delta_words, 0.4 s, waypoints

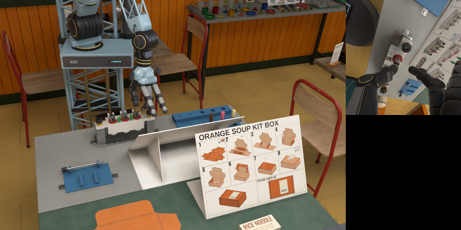R -113 816 1313, -8 98 -16, 68 -7 -73, 27, tips 0 -27 175, 30 125 157, 0 24 178, -30 124 157. Base. Camera 1786, 2 55 83, 100 -3 0

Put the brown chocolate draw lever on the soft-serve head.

R right 71 down 9 away 16 cw 25 tipright 5 open 1t500501500i500500500m500500500r500500500 B500500500
